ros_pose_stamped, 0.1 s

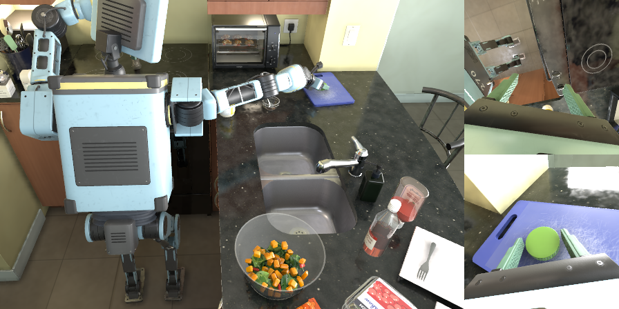R 555 -887 944, 53 -67 -52, -79 -62 0, 75. L 400 -42 1199, 0 -1 -100, 88 -47 0, 90. Camera -1004 -331 1865, 75 -6 -66, -5 -100 2
right_pose: {position: {x: 0.5546, y: -0.8872, z: 0.9439}, orientation: {x: 0.784, y: -0.383, z: 0.440, w: 0.212}}
right_gripper: {position: 0.0746}
left_pose: {position: {x: 0.3998, y: -0.0423, z: 1.1992}, orientation: {x: 0.856, y: 0.517, z: -0.003, w: 0.005}}
left_gripper: {position: 0.0903}

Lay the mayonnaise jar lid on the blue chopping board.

right_pose: {position: {x: 0.5546, y: -0.8875, z: 0.9441}, orientation: {x: 0.785, y: -0.383, z: 0.440, w: 0.212}}
right_gripper: {position: 0.0851}
left_pose: {position: {x: 0.3998, y: -0.0424, z: 1.1993}, orientation: {x: 0.856, y: 0.517, z: -0.003, w: 0.005}}
